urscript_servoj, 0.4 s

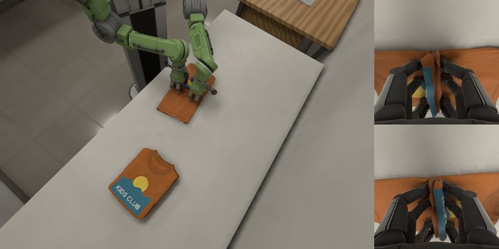R joints -42 -17 20 93 144 112 68, 317 18 818, 5 5 -100, -47 88 2, 9, tips 18 -14 145, 18 11 145, -18 14 145, -18 -13 146. L joints -21 -13 37 67 144 115 -81, 411 65 817, -5 -1 -100, 45 -89 -1, 10, tips 18 5 144, 18 -20 144, -18 -20 145, -18 7 145. Torso joints 813. Base. Camera 776 -266 1622, -28 24 -93, 49 87 8
servoj([-0.7351, -0.2965, 0.3497, 1.6202, 2.5047, 1.9565, 1.1830]) # right
rq_move(236) # right
set_thumb([0.018, -0.014, 0.145]) # right
set_index([0.018, 0.011, 0.145]) # right
set_middle([-0.018, 0.014, 0.145]) # right
set_ring([-0.018, -0.013, 0.146]) # right
servoj([-0.3585, -0.2326, 0.6489, 1.1776, 2.5055, 2.0114, -1.4061]) # left
rq_move(236) # left
set_thumb([0.018, 0.005, 0.144]) # left
set_index([0.018, -0.020, 0.144]) # left
set_middle([-0.018, -0.020, 0.145]) # left
set_ring([-0.018, 0.007, 0.145]) # left
set_torso([0.813])
set_base([0.000, 0.000, 0.0000])

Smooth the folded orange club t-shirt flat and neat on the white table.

servoj([-0.7137, -0.3003, 0.3468, 1.6193, 2.5092, 1.9484, 1.1661]) # right
rq_move(84) # right
set_thumb([0.018, -0.050, 0.146]) # right
set_index([0.018, 0.052, 0.145]) # right
set_middle([-0.018, 0.051, 0.145]) # right
set_ring([-0.018, -0.051, 0.145]) # right
servoj([-0.3663, -0.2109, 0.6337, 1.1609, 2.5190, 1.9958, -1.3911]) # left
rq_move(85) # left
set_thumb([0.018, 0.053, 0.145]) # left
set_index([0.018, -0.049, 0.147]) # left
set_middle([-0.018, -0.049, 0.146]) # left
set_ring([-0.018, 0.052, 0.145]) # left
set_base([0.000, 0.000, -0.0001])
